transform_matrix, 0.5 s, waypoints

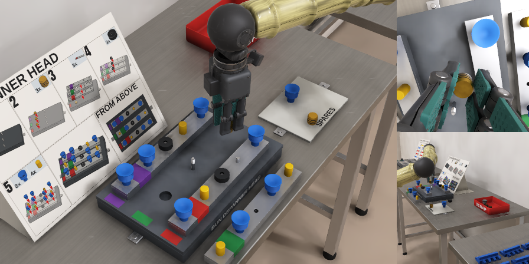R 634 -238 997, -1 -1 -100, -72 69 0, 20. Base. Camera 343 642 1871, 27 -66 -70, -93 -38 0
matrix: -0.689 -0.725 -0.006 0.634 -0.725 0.689 -0.009 -0.238 0.011 -0.002 -1.000 0.997; gripper: 0.020
base: 0.000 0.000 0.000

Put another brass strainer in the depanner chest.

matrix: -0.301 -0.954 0.002 0.703 -0.954 0.301 -0.005 -0.096 0.005 -0.004 -1.000 0.988; gripper: 0.010
